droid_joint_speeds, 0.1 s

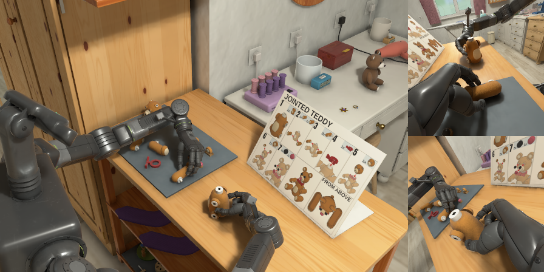R joints 64 26 -62 65 126 -53 -3, 549 18 45, -49 76 -42, 84 54 0, 30, tips 16 15 125, 15 75 126, 6 45 63, -10 43 56, -22 42 51. L joints 65 29 -31 45 100 -105 -57, 527 235 32, -42 -35 -84, -25 93 -26, 32, tips 15 -24 124, 24 -71 125, 6 -70 125, -10 -40 66, -21 -39 59. Torso joints 211. Base. Camera 27 -764 1028, 40 69 -61, 86 -51 -1

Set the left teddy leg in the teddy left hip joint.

[0.00, 0.00, 0.00, 0.00, 0.00, 0.00, 0.00, 0.84, 0.000, 0.000, 0.000, 0.000, 0.000, 0.000, 0.000, 0.000, 0.000, 0.000, 0.000, 0.000, 0.000, 0.000, 0.000, 0.00, 0.00, 0.00, 0.00, 0.00, 0.00, 0.00, 0.86, 0.030, -0.158, -0.100, -0.012, 0.075, -0.031, -0.010, 0.078, -0.040, 0.000, 0.000, 0.000, 0.005, 0.000, -0.009, 0.000, 0.000, 0.000, 0.00]
